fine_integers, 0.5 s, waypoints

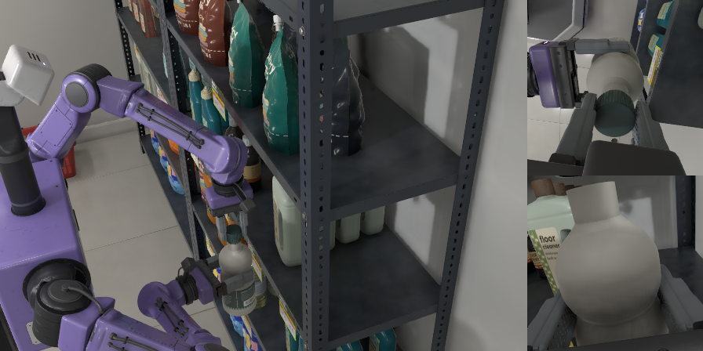R 465 -65 143, 99 17 -1, 17 -99 0, 73. L 456 -66 254, 0 0 -100, 100 -3 0, 37. Camera 148 -1165 1213, 27 77 -58, 93 -36 -5
46464,-6479,14287,-21389,-1756,-21237,7331,45643,-6586,25401,22503,21901,26,3740

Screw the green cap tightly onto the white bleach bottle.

46405,-6538,14408,-21279,-1903,-21190,6882,45582,-6631,24006,22618,21785,40,2964
